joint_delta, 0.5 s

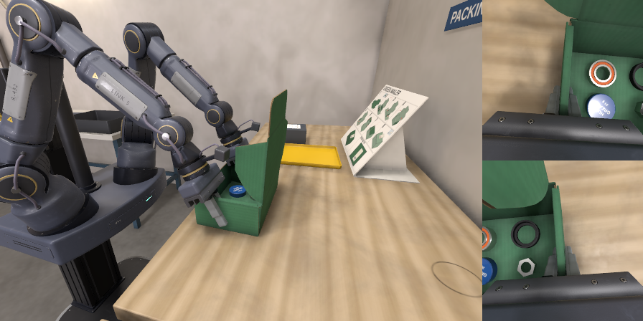R joints -50 41 -42 104 -1 23 17, 532 -97 29, 45 0 -89, 0 -100 0, 9. L joints -48 39 -46 106 8 22 3, 533 134 25, 44 0 -90, 0 -100 0, 9. Torso joints 431. Base. Camera 719 -500 359, -30 87 -38, 95 32 -2

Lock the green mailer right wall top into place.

R515522511507505470500515 L517512516512506462493515 T497 B500500500
